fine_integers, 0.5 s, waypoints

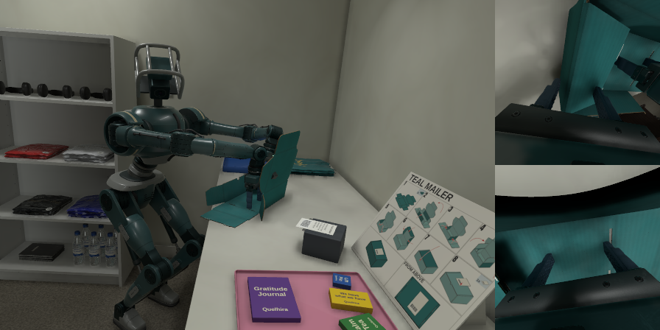R 546 12 15, 2 0 -100, 7 -100 0, 94. L 496 172 77, -10 -26 -96, -2 -97 26, 63. Base. Camera 1107 -1132 502, -45 86 -25, 87 48 7
54611,1214,1486,31380,1101,305,9382,49641,17156,7660,28760,-469,-1356,6256,0,0,0

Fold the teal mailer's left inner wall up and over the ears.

54340,1181,-293,31187,1291,197,9575,49333,17157,5511,31162,-368,-3553,5153,-5,-1,-4
